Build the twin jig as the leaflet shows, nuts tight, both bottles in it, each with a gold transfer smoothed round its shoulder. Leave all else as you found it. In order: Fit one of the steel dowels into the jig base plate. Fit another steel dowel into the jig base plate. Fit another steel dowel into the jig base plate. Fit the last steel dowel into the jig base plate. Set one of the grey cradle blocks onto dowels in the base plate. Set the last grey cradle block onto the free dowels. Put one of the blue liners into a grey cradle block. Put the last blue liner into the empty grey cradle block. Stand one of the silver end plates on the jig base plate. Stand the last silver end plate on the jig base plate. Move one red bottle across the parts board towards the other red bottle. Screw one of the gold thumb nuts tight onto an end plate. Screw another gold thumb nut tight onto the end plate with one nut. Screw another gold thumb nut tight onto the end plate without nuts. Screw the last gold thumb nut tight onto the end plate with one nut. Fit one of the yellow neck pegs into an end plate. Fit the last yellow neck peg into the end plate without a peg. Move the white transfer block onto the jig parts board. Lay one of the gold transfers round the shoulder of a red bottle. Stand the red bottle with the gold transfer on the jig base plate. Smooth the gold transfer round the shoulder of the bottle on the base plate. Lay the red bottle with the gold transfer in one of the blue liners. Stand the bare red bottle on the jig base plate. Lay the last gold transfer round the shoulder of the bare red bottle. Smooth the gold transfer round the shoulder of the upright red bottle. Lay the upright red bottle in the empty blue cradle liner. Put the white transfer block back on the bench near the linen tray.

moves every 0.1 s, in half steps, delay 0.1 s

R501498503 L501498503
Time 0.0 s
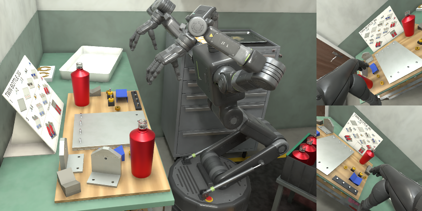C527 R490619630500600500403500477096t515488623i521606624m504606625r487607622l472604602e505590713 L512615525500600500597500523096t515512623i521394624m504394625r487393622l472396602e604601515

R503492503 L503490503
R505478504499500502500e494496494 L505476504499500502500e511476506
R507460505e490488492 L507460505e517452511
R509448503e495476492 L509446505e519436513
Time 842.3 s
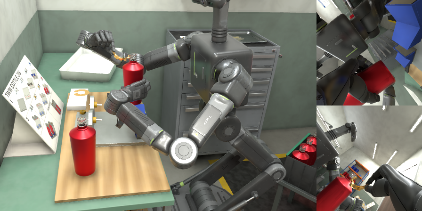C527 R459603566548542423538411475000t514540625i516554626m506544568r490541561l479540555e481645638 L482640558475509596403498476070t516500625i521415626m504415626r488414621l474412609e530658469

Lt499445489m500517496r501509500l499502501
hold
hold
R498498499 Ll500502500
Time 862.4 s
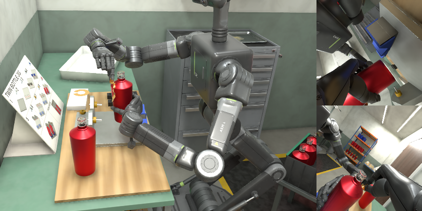C527 R461622541524582447534442426000t514541625i516553626m506544568r490541561l479540555e477634638 L472654544435509575424498435070t517500625i521416626m505415626r488415622l474412609e551663460

R501498503502498501500
Re497492501 Lt494445489m500516497
hold
hold
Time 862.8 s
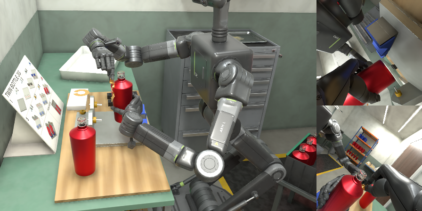C527 R461622541524582448535443426000t514541625i516553626m506544568r490541561l479540555e476633638 L472654544435509575424498435070t517500625i521416626m504415626r488415622l474412609e550663459

hold
hold
hold
hold
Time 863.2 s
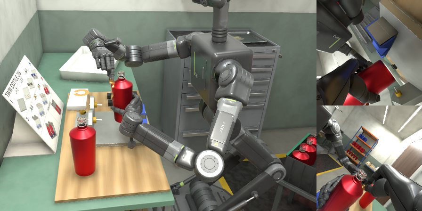C527 R461622541524582448535443426000t514541625i516553626m506544568r490541561l479540555e476633638 L472654544435509575424498435070t517500625i521416626m504415626r488415622l474412609e550663459

hold
hold
hold
hold
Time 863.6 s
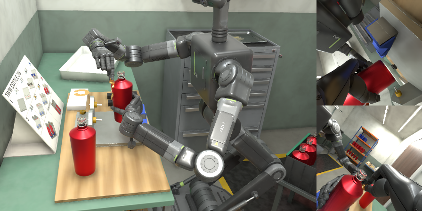C527 R461622541524582448535443426000t514541625i516553626m506544568r490541561l479540555e476633638 L472654544435509575424498435070t517500625i521416626m504415626r488415622l474412609e550663459

hold
hold
R501492498
R498484493
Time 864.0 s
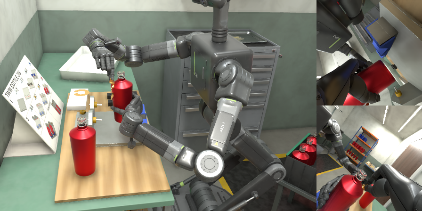C527 R461622541524582448535443425000t514541625i516553626m506544568r490541561l479540555e476633638 L472654544435509575424498435070t517500625i521416626m504415626r488415622l474412609e550663459

R496476488
R495472483
R497468480
R499470478 Lt494444489i500530495l499502501
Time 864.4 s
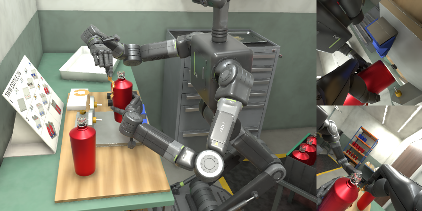C527 R459617538524582448535443425000t514541625i516553626m506544568r490541561l479540555e475629634 L472654544435509575424498435070t517500625i521416626m504415626r488415622l474412609e550663459

R501470479
R504470478
R506470479
R509470480 L502494501498498499500
